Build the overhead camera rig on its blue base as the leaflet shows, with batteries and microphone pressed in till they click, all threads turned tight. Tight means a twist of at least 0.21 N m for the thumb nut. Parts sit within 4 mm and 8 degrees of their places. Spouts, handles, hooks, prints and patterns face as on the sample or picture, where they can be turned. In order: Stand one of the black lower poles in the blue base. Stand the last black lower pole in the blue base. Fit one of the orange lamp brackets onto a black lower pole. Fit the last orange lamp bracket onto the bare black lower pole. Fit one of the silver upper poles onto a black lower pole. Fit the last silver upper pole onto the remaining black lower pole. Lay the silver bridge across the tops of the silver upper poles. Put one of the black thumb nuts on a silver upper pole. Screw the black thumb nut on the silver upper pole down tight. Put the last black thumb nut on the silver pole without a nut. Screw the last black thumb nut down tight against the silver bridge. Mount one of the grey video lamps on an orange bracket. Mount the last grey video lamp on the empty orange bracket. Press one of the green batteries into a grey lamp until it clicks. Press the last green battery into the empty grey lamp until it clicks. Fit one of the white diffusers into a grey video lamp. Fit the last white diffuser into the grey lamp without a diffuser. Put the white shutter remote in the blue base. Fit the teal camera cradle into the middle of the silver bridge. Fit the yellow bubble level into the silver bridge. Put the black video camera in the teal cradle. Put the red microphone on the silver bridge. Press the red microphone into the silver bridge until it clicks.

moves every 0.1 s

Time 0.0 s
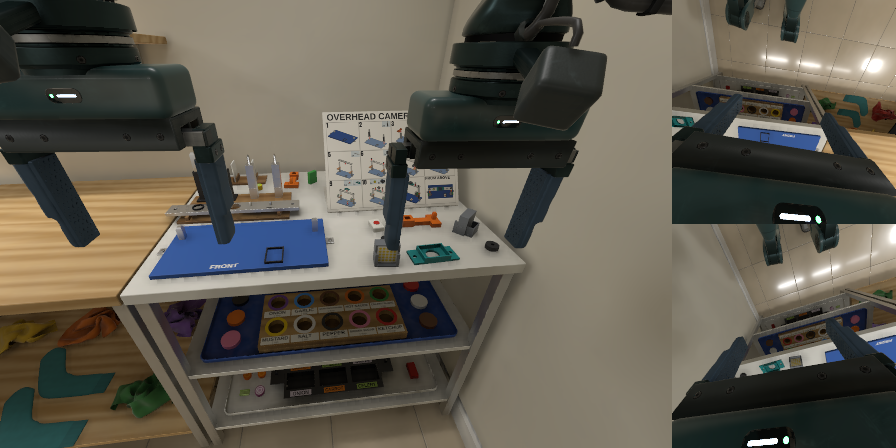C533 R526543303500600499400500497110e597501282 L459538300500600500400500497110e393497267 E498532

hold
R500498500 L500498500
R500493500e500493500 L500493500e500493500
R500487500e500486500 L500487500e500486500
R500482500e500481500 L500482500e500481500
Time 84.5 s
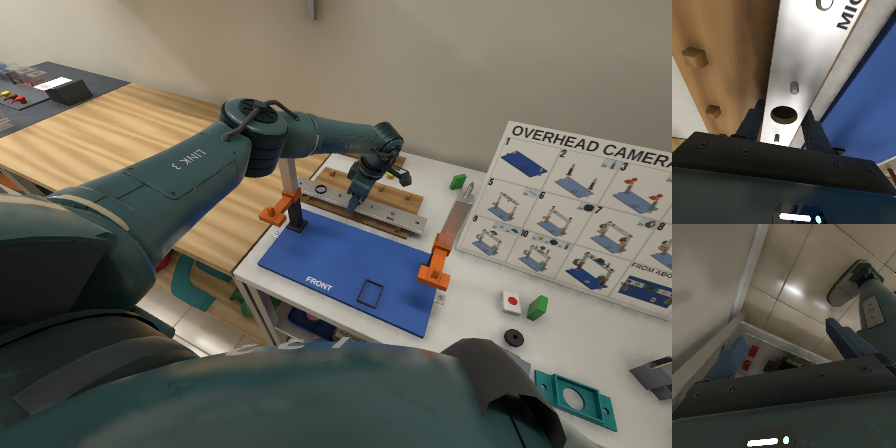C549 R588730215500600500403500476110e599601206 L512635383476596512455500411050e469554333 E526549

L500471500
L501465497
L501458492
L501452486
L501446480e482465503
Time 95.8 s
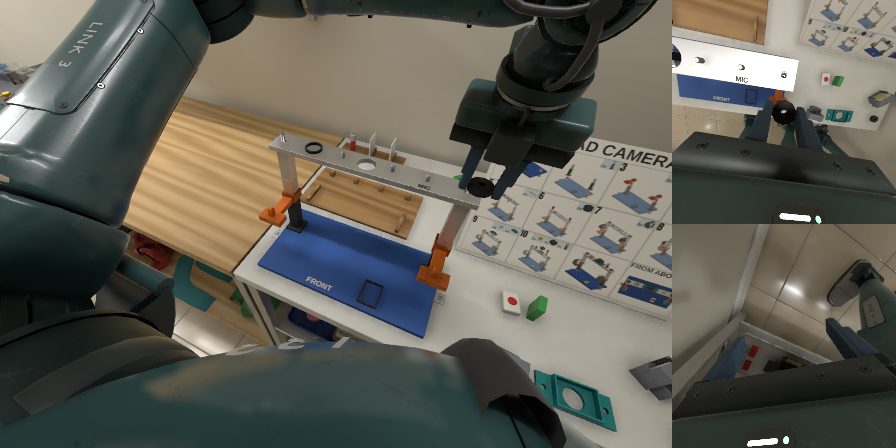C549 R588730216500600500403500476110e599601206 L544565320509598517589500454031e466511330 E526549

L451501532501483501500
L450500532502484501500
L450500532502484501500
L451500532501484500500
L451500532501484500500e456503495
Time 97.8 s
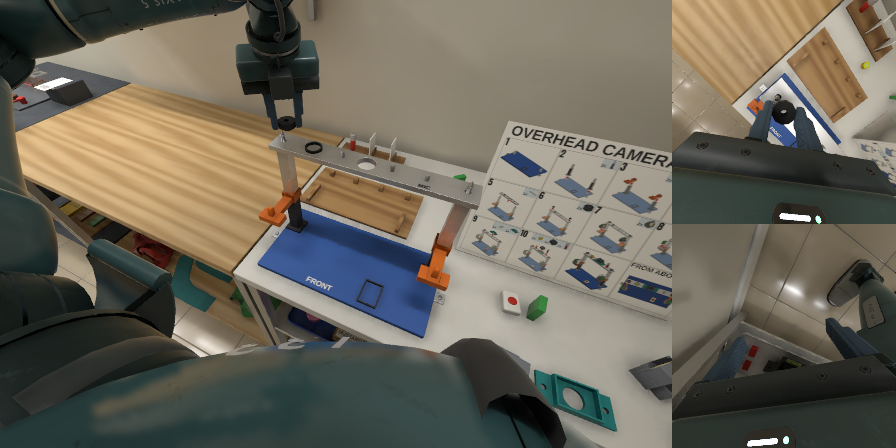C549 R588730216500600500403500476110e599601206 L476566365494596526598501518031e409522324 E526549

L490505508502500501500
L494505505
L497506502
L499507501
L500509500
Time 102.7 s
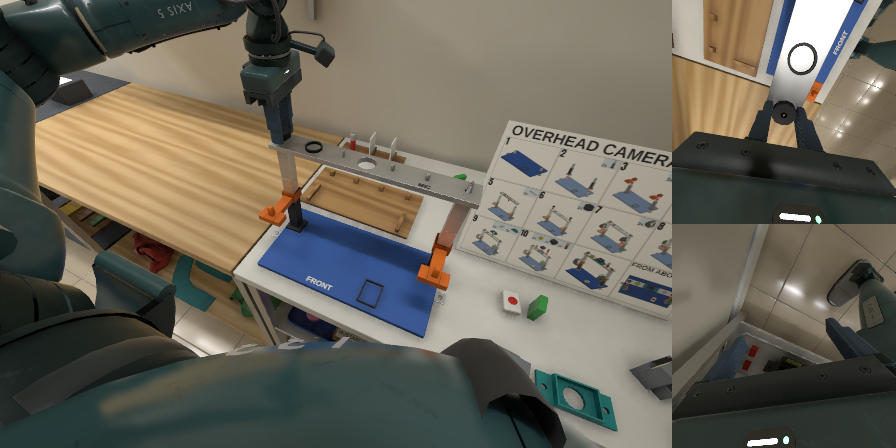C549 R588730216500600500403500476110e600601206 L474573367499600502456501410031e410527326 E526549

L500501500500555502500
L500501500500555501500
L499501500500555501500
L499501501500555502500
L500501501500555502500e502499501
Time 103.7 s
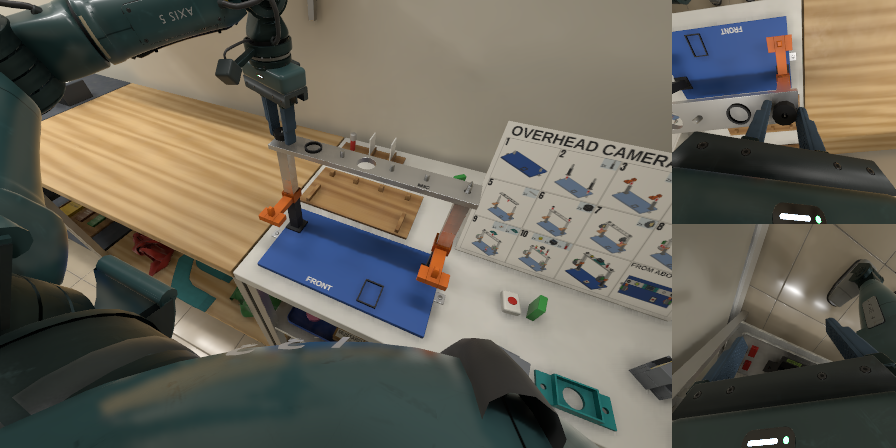C549 R588730216500600500403500476110e599601206 L474574367499600502431498573040e410529326 E526549

hold
hold
hold
hold
L500499500501475499500e498496498
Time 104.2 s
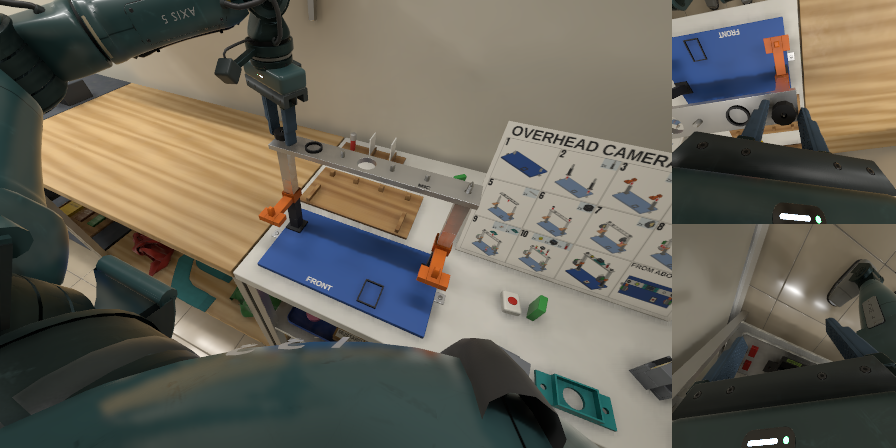C549 R588730216500600500403500476110e600601206 L474574367498600502433497574041e411529326 E526549

L500498499501451498500
L500498499500442498500
L500500500500441499500
L500501501501441499500
L500500500501442499500e500495499
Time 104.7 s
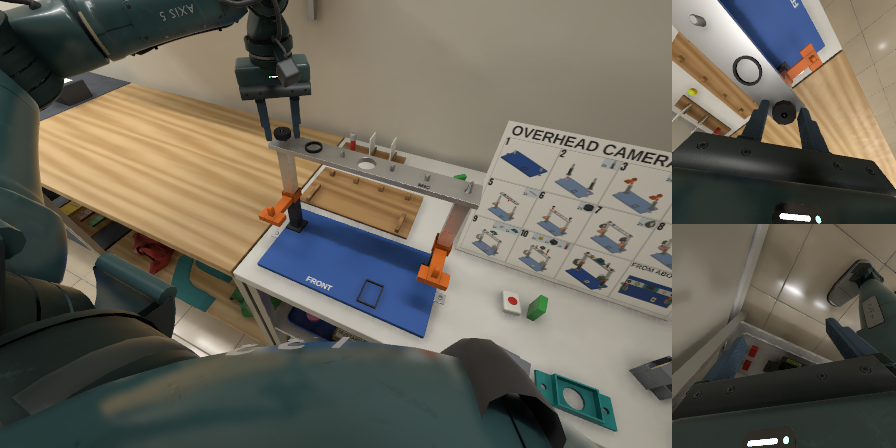C549 R588730216500600500403500476110e600601206 L474573367498600503405499469041e411528326 E526549

L500500500501442498500
L500499500501441498500
L500500500500441499500
L500500500500442499500
L501501500501442499500e500496499
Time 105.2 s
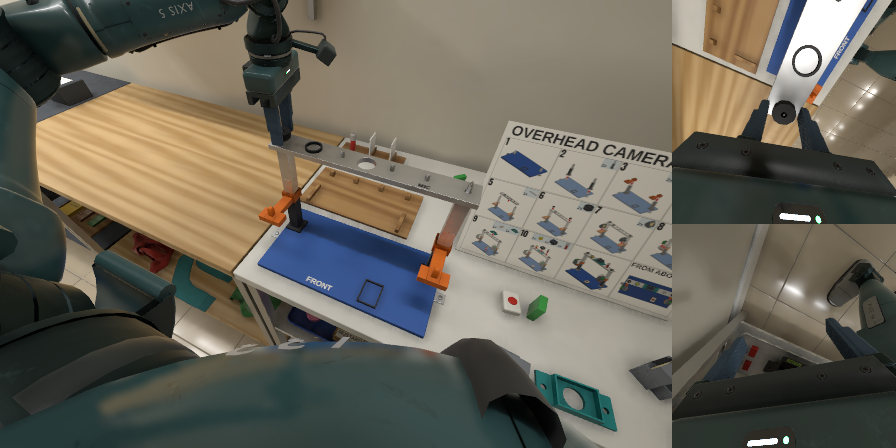C549 R588730216500600500403500476110e600601206 L474573367498600502474502403041e411527326 E526549

L500500500501441499500
L500499500501441499500
L500500500501442499500
L500501500501442499500e499497499
L500500499501441498500
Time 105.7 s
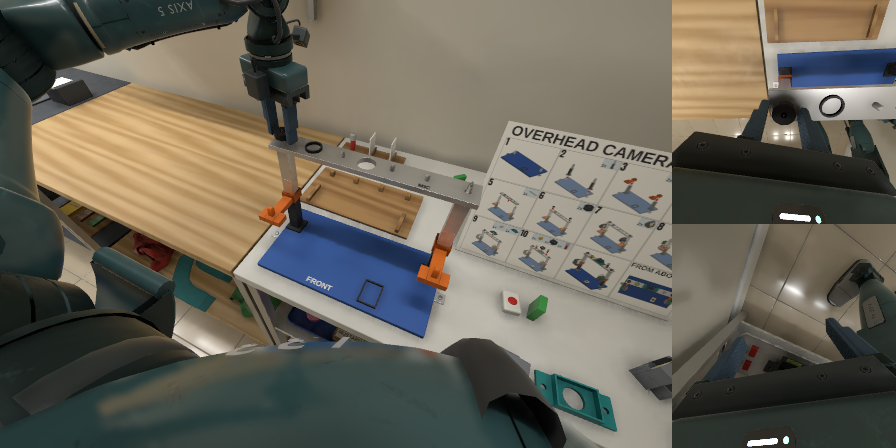C549 R588730216500600500403500476110e600601206 L474574367498600502582503443041e411525326 E526549

L500500499501441498500
L500500500501442499500
L500500501501442499500e501495499
L500500501501441499500
L500499500500441499500
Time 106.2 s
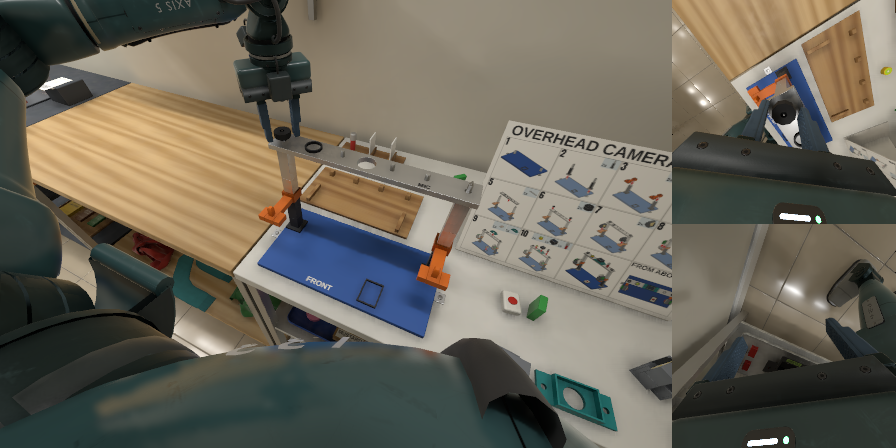C549 R588730216500600500403500476110e600601206 L474573367498600503588500548041e411524325 E526549

L500500500500441498500
L501500500501442498500
L500500499501442499500e500495499
L500500500501441499500
L500500500500445499460
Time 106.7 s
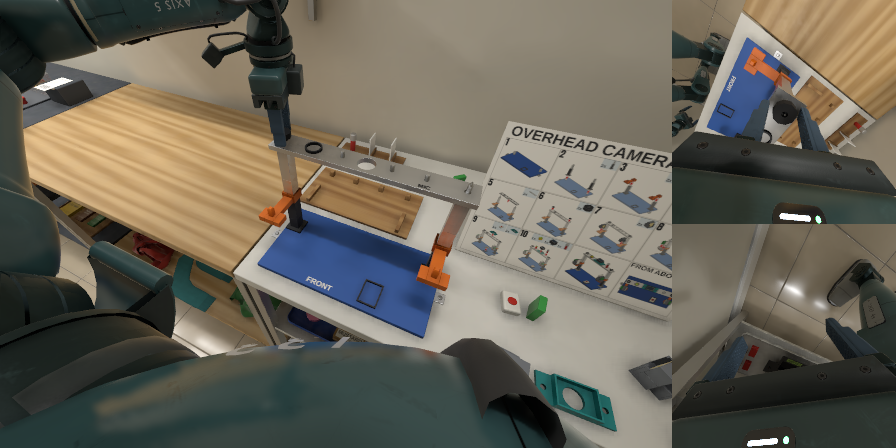C549 R588730216500600500403500476110e599601206 L474574367499600503497497600041e411523325 E526549

L500500500500466499500
hold
hold
L500500500500500500500
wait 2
L500500500500525501500
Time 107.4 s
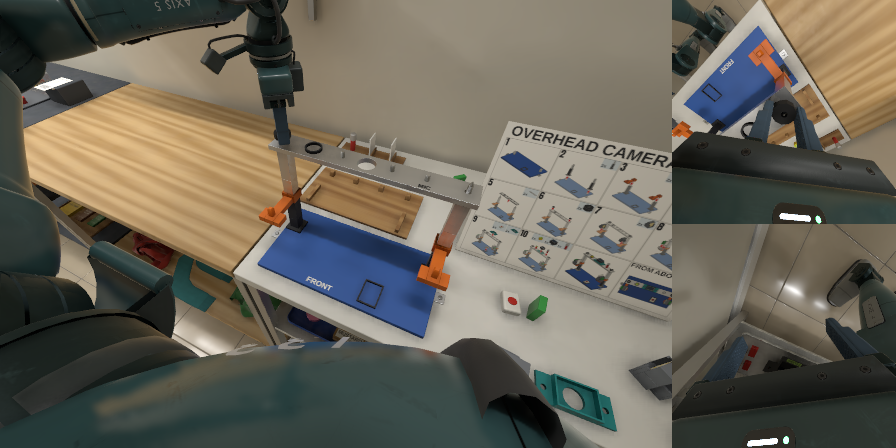C549 R588730216500600500403500476110e599601206 L474574366499600502477497597030e411523325 E526549

L500500500500549501500e500500500
L500500500499557501500
L500500500499558502500
L500500500500559502500
L500500500500559502500
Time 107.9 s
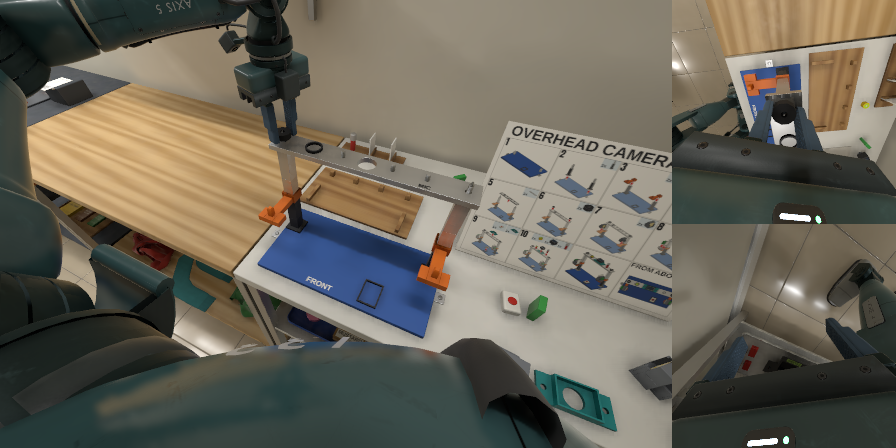C549 R588730216500600500403500476110e599601206 L474574367499600503579499562030e410524325 E526549

L500500500499559502500e500500500
L499500500499559502500
L499500500499558502500
L499500500500558502500
L500500500500559502500e500501500
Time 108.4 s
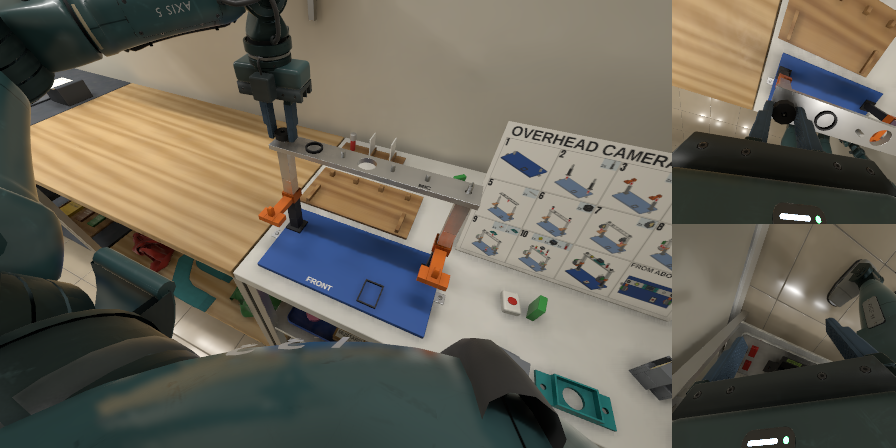C549 R588730216500600500403500476110e599601206 L474574366500600502595501468030e410526325 E526549

L500500500500559503500
L500500501500559503500
L500500501500559502500e500500500
L499500501500558501500
L500500500501558501500
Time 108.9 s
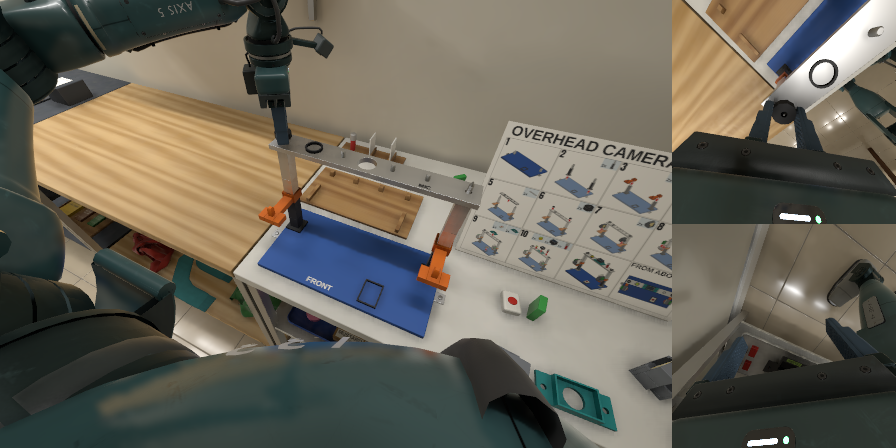C549 R588730216500600500403500476110e600601206 L474574367499600502502502400030e411526326 E526549

L500500500501559502500
L500500501500559502500e500500500
L500500501500559501500
L500500500499558501500
L500500500499558502500
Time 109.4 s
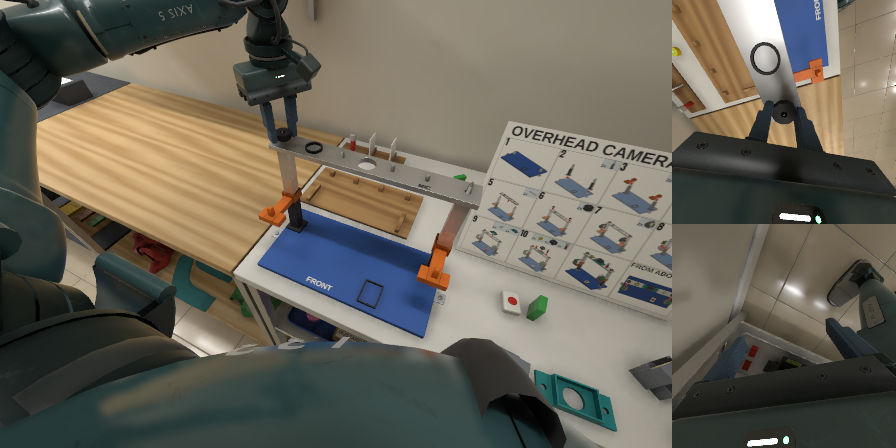C549 R588730216500600500403500476110e599601206 L474574367499600502411500454030e410527326 E526549

L500500500499559502500e500500500
L500500500499559502500
L499500500500558502500
L499500500500558502500
L499500500500555503510e501498500
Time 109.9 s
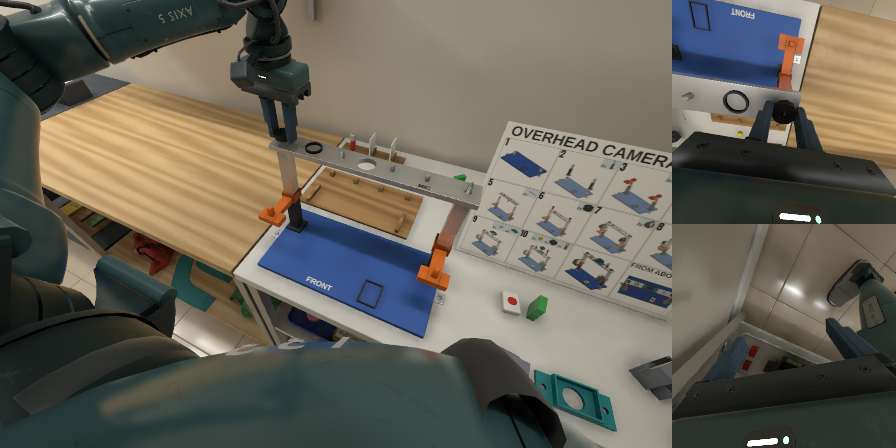C549 R588730216500600500403500476110e599601206 L474574367500600502419499558031e410529326 E526549

L499500500500534502500
L500500500500512501500
L500500500
hold
hold
L500500500501475500500
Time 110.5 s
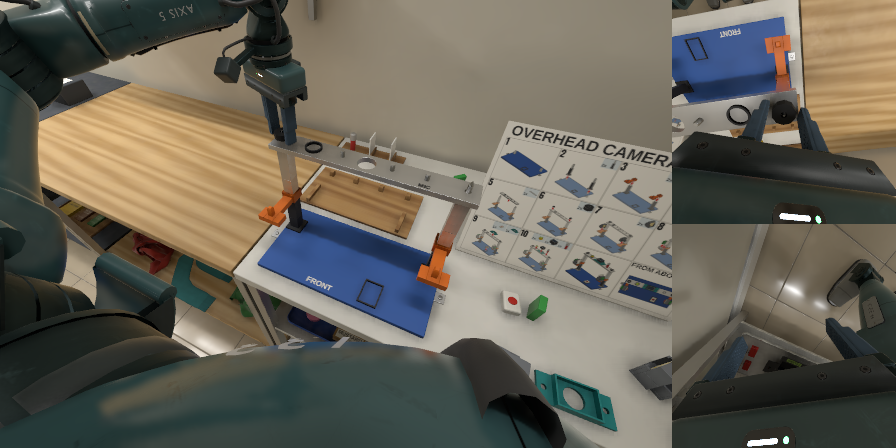C549 R588730216500600500403500476110e600601206 L474574367499600502432497573040e410528326 E526549

L500500500501451499500
L500500500501442498500
L500500500500442498500
L500500500500442499500e500495499
L500500500501441499500
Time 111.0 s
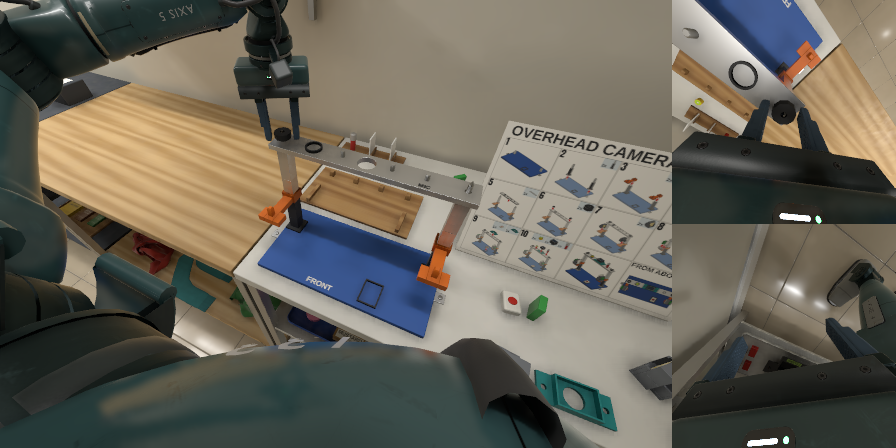C549 R588730216500600500403500476110e600601206 L474574367499600502402499480040e411527326 E526549

L500500500501441499500
L500500500501441498500
L500500500501442498500
L500500500501442499500e499498499
L500500500500441499500
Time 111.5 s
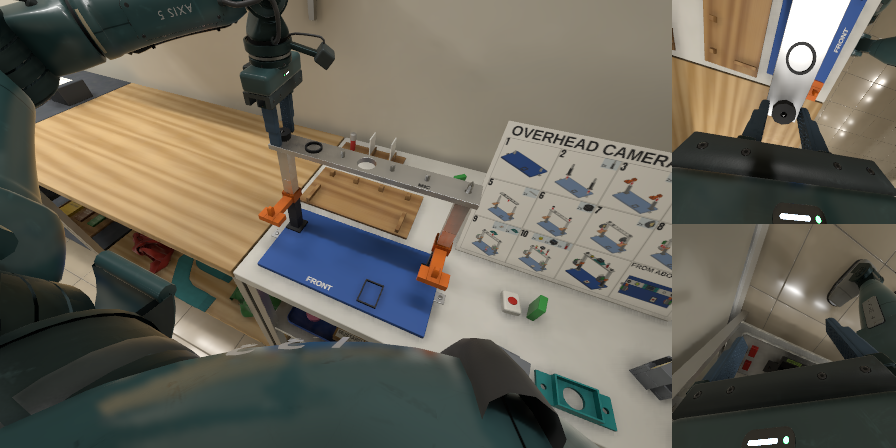C549 R588730216500600500403500476110e600601206 L474574367498600503474502403040e410527326 E526549

L501500500501441499500
L500500500501442499500e500496499
L500500500501442498500
L500500500501441498500
L500500500501441499500
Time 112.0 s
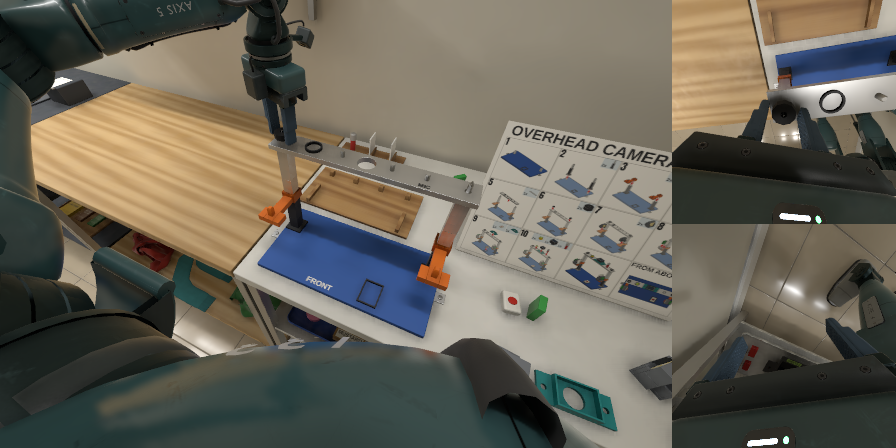C549 R588730216500600500403500476110e600601206 L474574367499600503575503434040e410526326 E526549

L500500500500442499500e501497500
L501500500500442498500
L500500500501441499500
L500500500501441499500e500496499
L500500500501442499500
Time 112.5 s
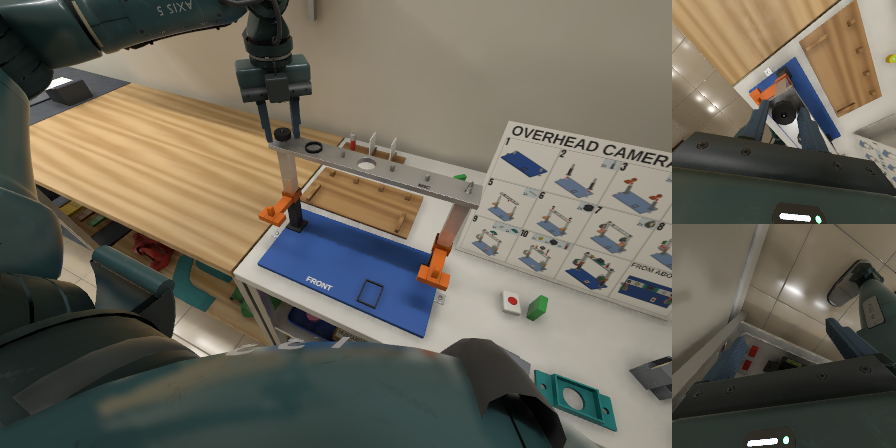C549 R588730216500600500403500476110e600601206 L474574367499600503592500538040e411524325 E526549

L500500500501442499500
L500500500500441499500
L500500500500441499500e501494499
L500500500501442499500
L500500500501446499460
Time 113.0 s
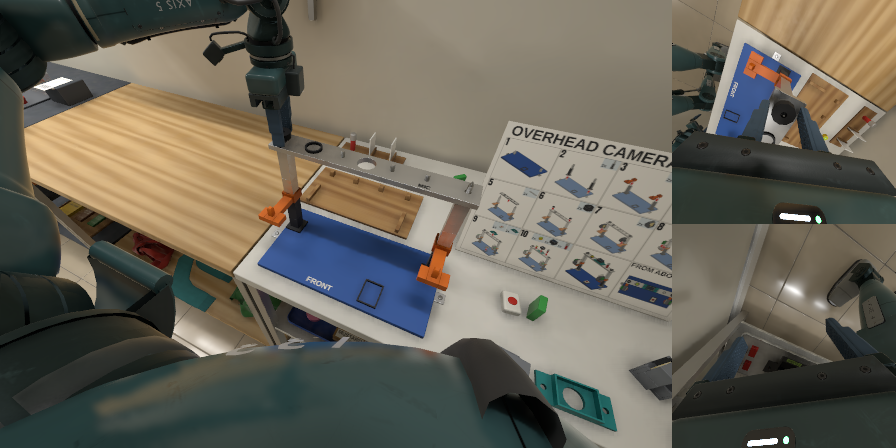C549 R588730216500600500403500476110e599601206 L474574367498600502507498600040e411522325 E526549

L500500500501466499500
L500500500500488499500
L500500500500498500500
hold
hold
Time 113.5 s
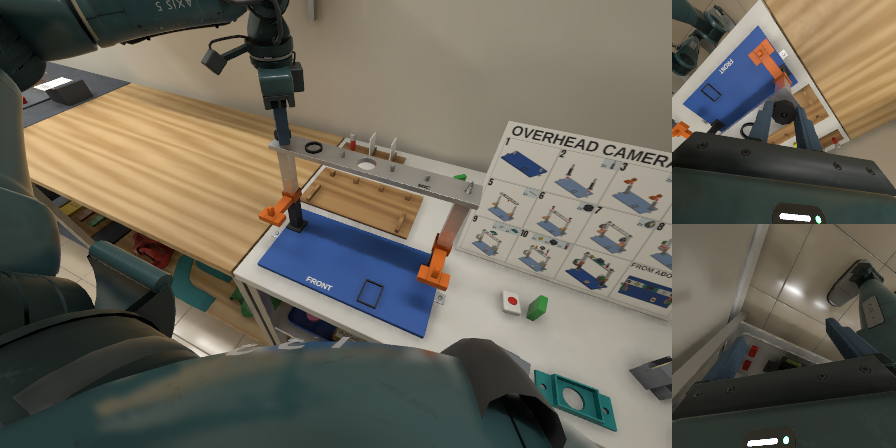C549 R588730216500600500403500476110e599601206 L474574367498600502476497597030e411522325 E526549

L500500500500525500500
L500500500499549501500
L500500500499558501500
L500500500499559501500e500500500
L500500500500559502500
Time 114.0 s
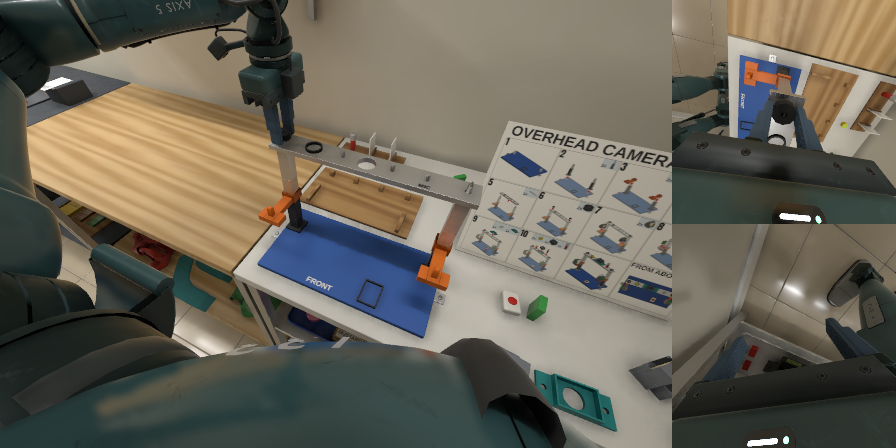C549 R588730216500600500403500476110e600601206 L474574367499600502554498584030e410524325 E526549

L500500500500558502500
L500500500499558502500
L499500500499559502500
L499500500499559502500e500500500
L500500500500558502500
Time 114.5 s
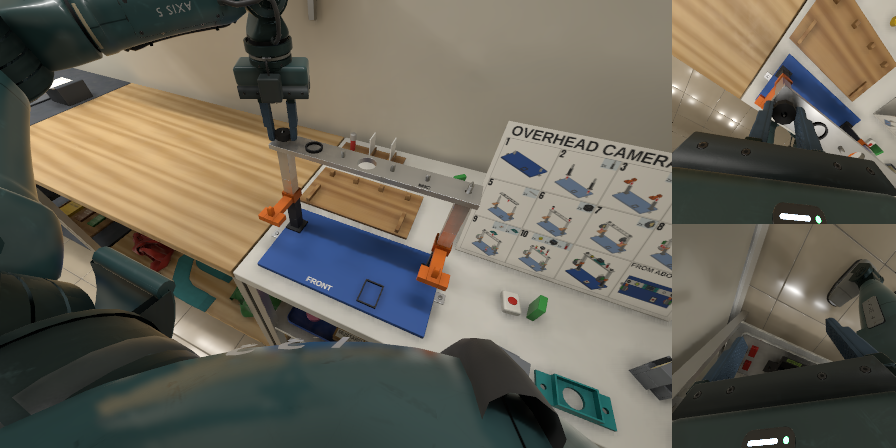C549 R588730216500600500403500476110e599601206 L474574367499600502599501489030e410525325 E526549

L500500500500558502500
L499500500500559502500
L499500501500559502500e500500500
L500500501500559502500
L500500501501559502500
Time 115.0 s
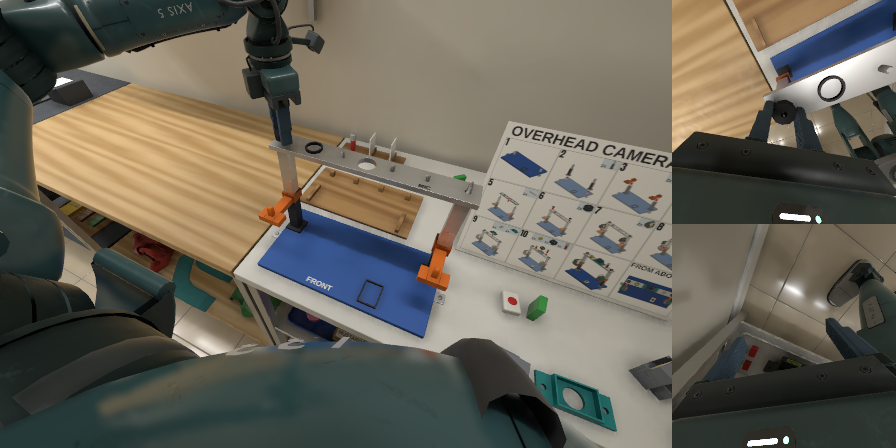C549 R588730216500600500403500476110e599601206 L474574367499600501545502411030e411526326 E526549

L500500500501559501500
L500500500500558501500e500500500
L501500500500558501500
L501500500500559501500
L500500500499559502500
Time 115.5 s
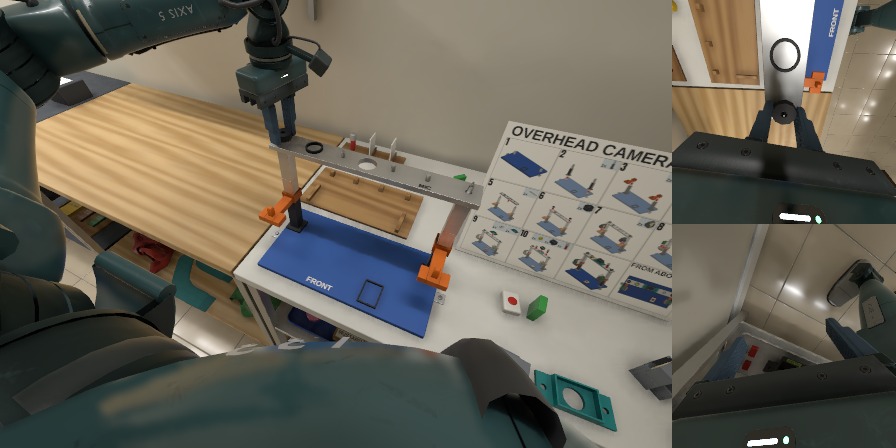C549 R588730216500600500403500476110e599601206 L474574367499600503431501427030e410527326 E526549

L500500500499559502500e500500500
L500500500499559502500
L499500500499558502500
L499500500499558502500
L499500500500559502500e500501500
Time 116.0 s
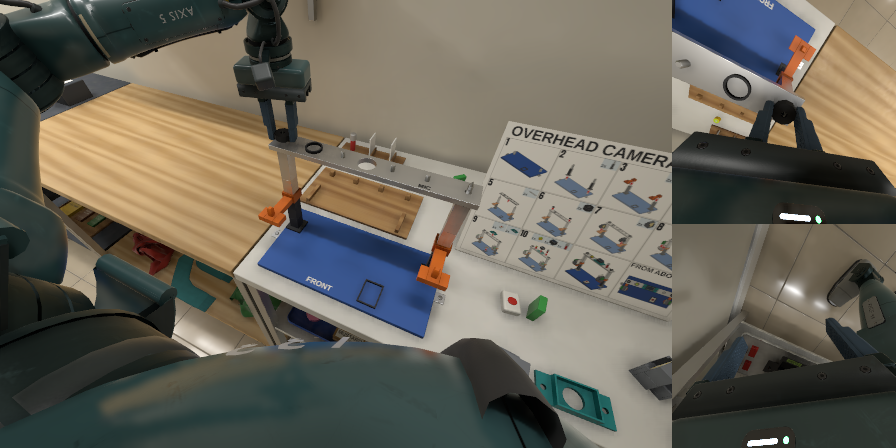C549 R588730216500600500403500476110e599601206 L474574367499600502404499529030e410529326 E526549

L499500500500555502510
L499500500500534502500
L500500500
L501500500501502501500
hold
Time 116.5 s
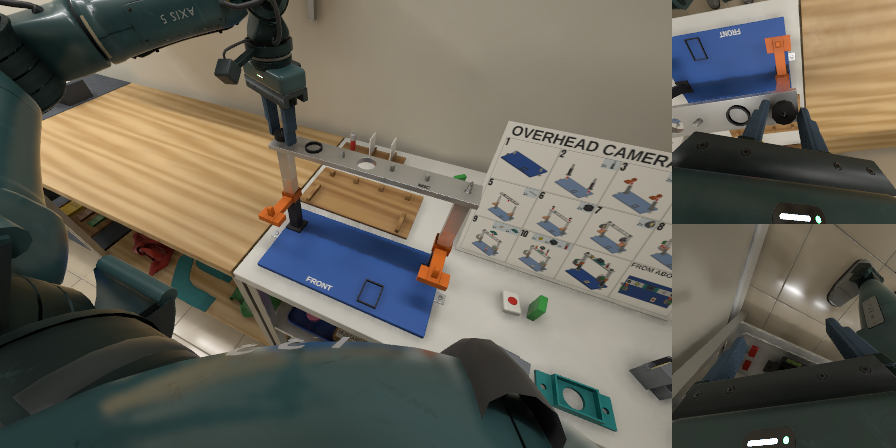C549 R588730216500600500403500476110e600601206 L474574367498600503432497573040e411529326 E526549

hold
hold
L500500500500475499500
L500500500500450498500e501496500
L500500500501442499500
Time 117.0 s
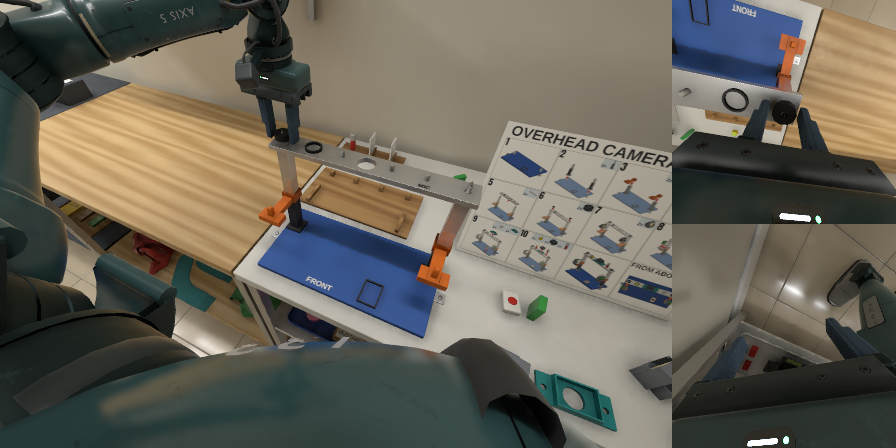C549 R588730216500600500403500476110e600601206 L474574367499600502410498544040e410528326 E526549

L500499500501442499500
L500500500501442498500
L499501500501441498500
L500501500500441499500e500496499
L500500500500442499500
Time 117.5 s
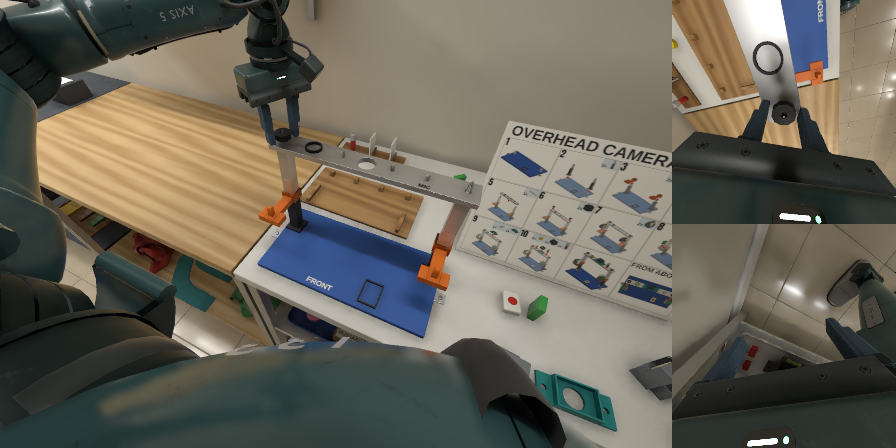C549 R588730216500600500403500476110e600601206 L474574367498600502420500439040e411527326 E526549

L500499500501442499500
L500500500501441499500
L500500500501441498500e499497499
L500500500501442498500
L500500500501442499500
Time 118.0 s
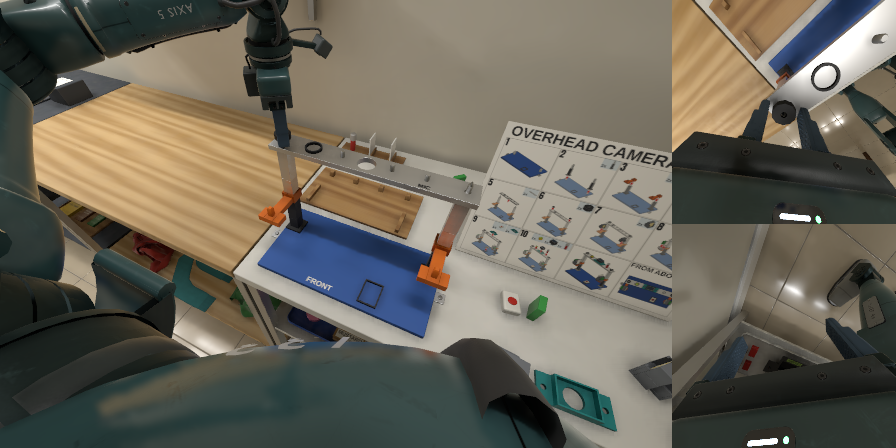C549 R588730216500600500403500476110e600601206 L474574367499600503529503404040e410526326 E526549

L500500500501441499500
L500500500501441499500e500496499
L500500500501442499500
L501500500501442498500
L501500500501442498500
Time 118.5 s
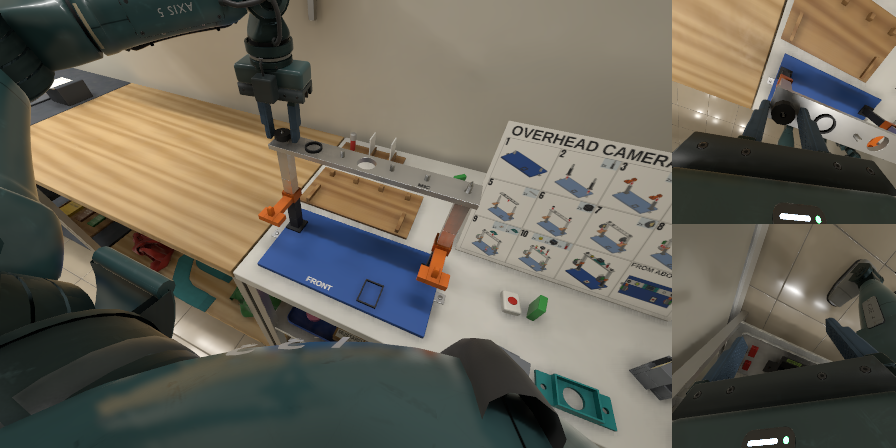C549 R588730216500600500403500476110e600601206 L474574367499600503599502483040e410525326 E526549

L500500500500441499500e500496499
L500500500500441499500
L500499500501442499500
L500500499501442499500
L500500500501441499500e500496499
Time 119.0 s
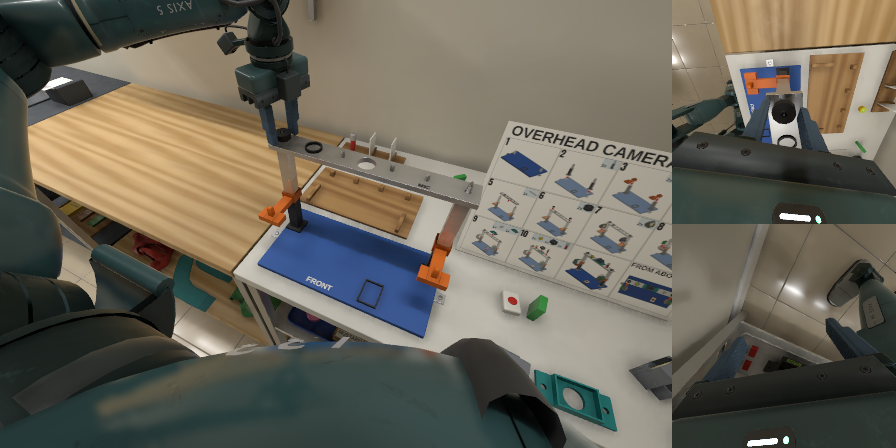C549 R588730216500600500403500476110e600601206 L474574366498600503559499581040e411524325 E526549

L500500500501441499500
L500500500501442498500
L500501500500446498460
L500500500500466499500
L500500500500488500500
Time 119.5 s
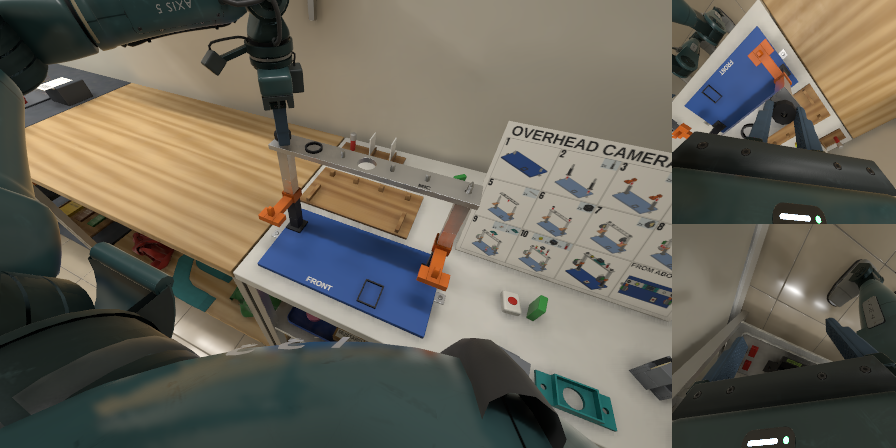C549 R588730216500600500403500476110e600601206 L474574366499600503477497597029e411523325 E526549

hold
hold
hold
L500500500500525501500e501498500
L500500500500549501500
L500500500499558501500
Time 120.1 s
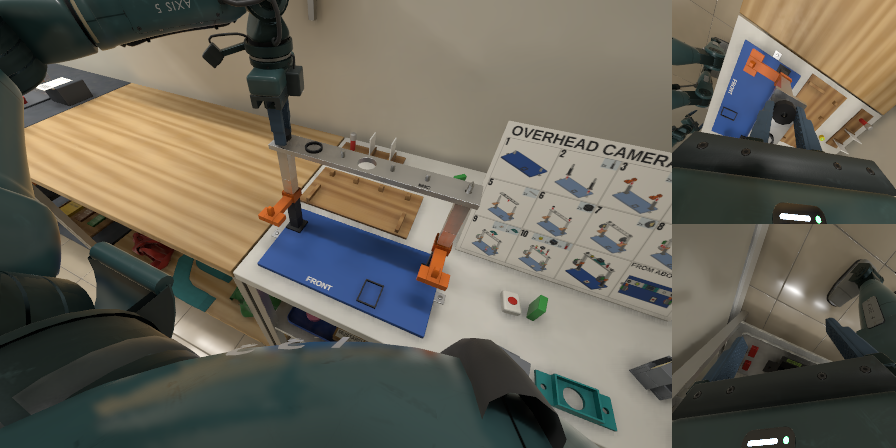C549 R588730216500600500403500476110e600601206 L474574367499600502524498597029e410523325 E526549

L500500500499559502500
L500500500500558502500e500500500
L499500500500558502500
L499500500500559502500
L499500500500559502500
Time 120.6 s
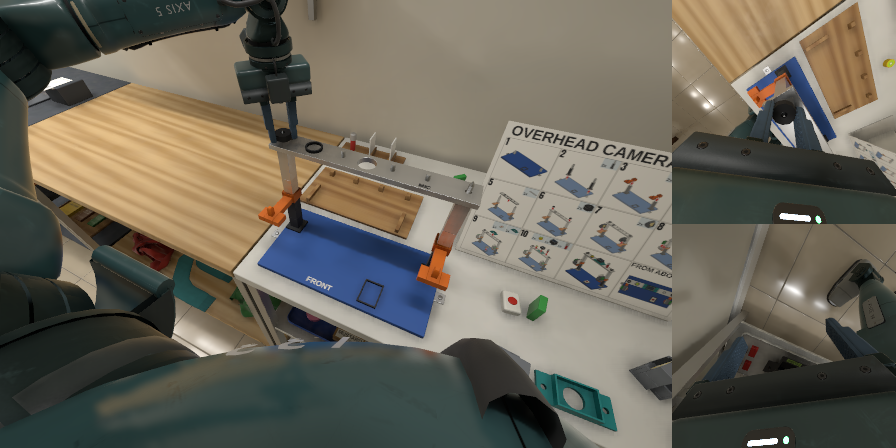C549 R588730216500600500403500476110e600601206 L474574366500600502598500522029e410525325 E526549

L499500500500559502500e500500500
L499500501500559503500
L500500501500558503500
L500500501500558503500
L499500500501559502500
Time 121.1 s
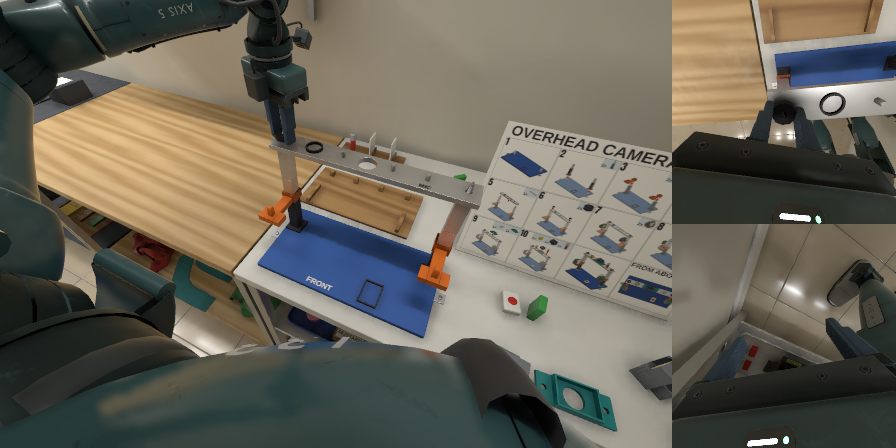C549 R588730216500600500403500476110e600601206 L474574366499600501563501422029e411526326 E526549

L499500500501559502500e500499500
L499500501501559502500
L500500501501558502500
L500500501501558502500
L500500501501559502500e500500500
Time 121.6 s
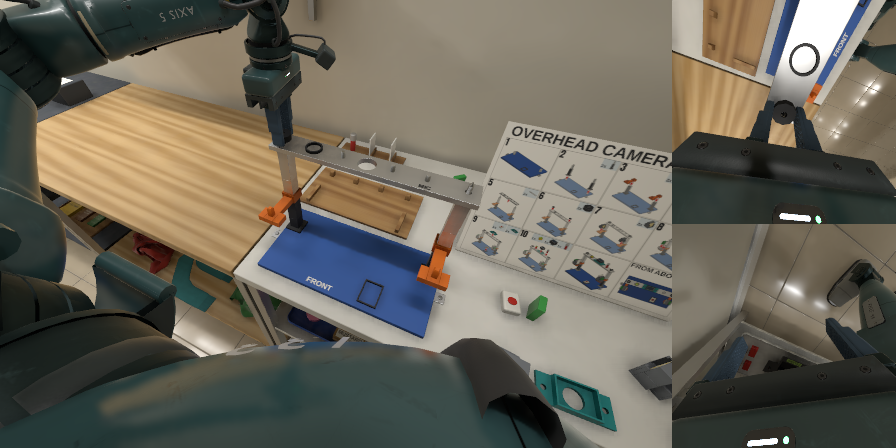C549 R588730216500600500403500476110e599601206 L474574366499600502459501409029e410527326 E526549

L500500501500559502500
L500500501500559501500
L500500501500559501500
L500500500500558502500e499499499
L500500500501558502500
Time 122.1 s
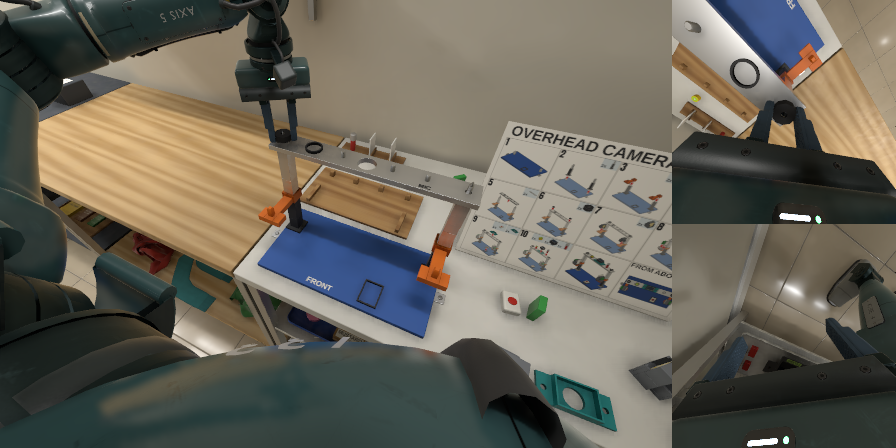C549 R588730216500600500403500476110e599601206 L474574366499600502400499497029e410528326 E526549

L499500500500559502500
L499500501500559502500
L499500501500554502511
L499500501501534502500
L500500500
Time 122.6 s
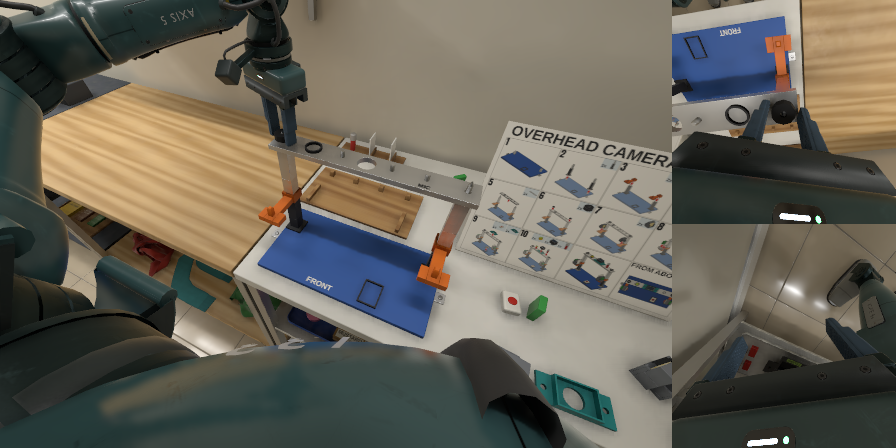C549 R588730216500600500403500476110e600601206 L474574367499600502432497573040e410529326 E526549

hold
L500500500500500500500
L500500500
hold
hold
L500500500500476500500e500495499
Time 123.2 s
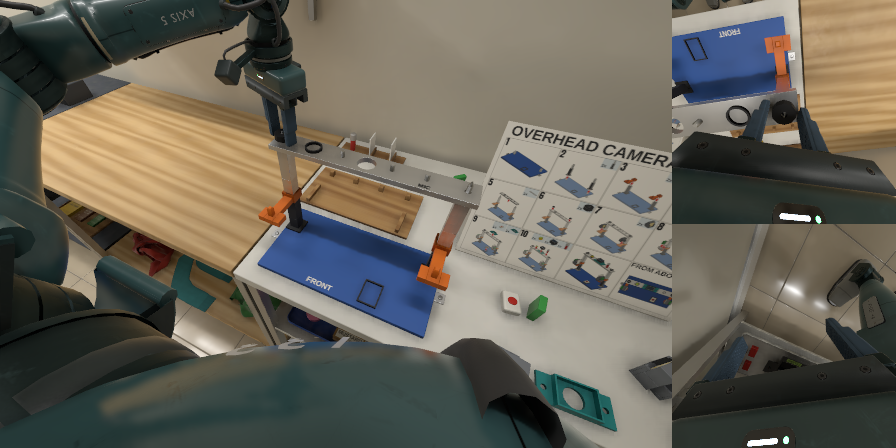C549 R588730216500600500403500476110e600601206 L474574367499600502432497574040e410529326 E526549

L500500500501451499500
L500500500501442499500
L500500500501441499500
L500500500501441498500
L500500500501442498500e498496498
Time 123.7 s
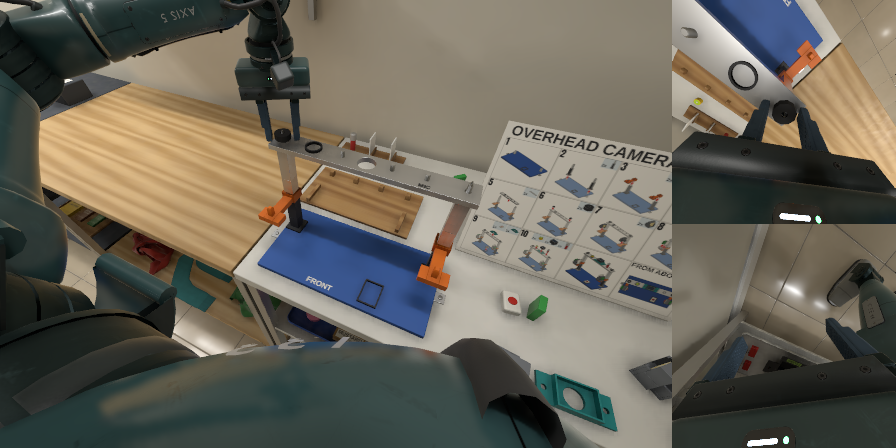C549 R588730216500600500403500476110e600601206 L474574367498600503400498491040e410528326 E526549

L500500500500442498500
L500500500501441499500
L500500500501441499500
L500500500501442499500
L500500500501442498500e500495499
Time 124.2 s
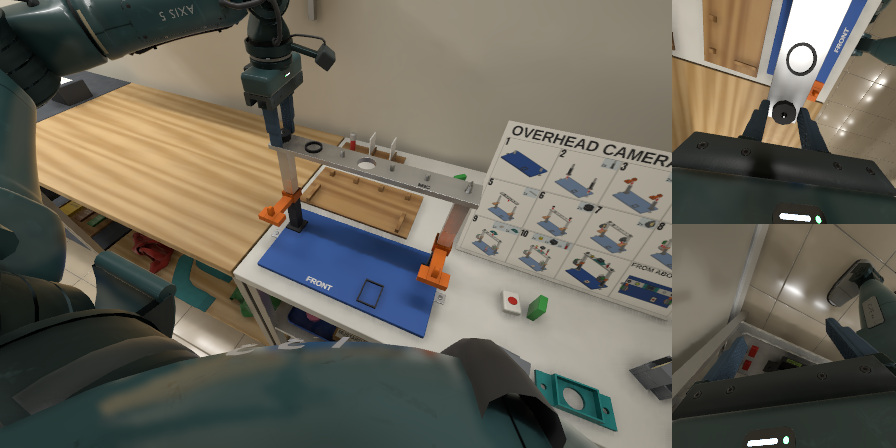C549 R588730216500600500403500476110e600601206 L474574367498600503474502403040e411527326 E526549

L500500500501441498500
L500500500501441498500
L500500500500442499500
L500500500500442499500
L500500500501441499500e500496499
